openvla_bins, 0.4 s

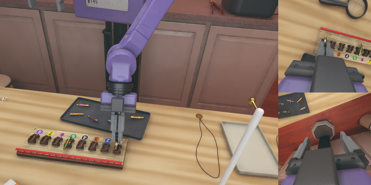R -305 -289 679, -5 81 58, -97 -19 17, 94. L -62 122 583, -7 99 14, -100 -7 0, 7. Camera 502, 6 -81 -58

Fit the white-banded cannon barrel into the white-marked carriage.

128 128 128 128 128 128 255 128 136 131 129 133 131 0
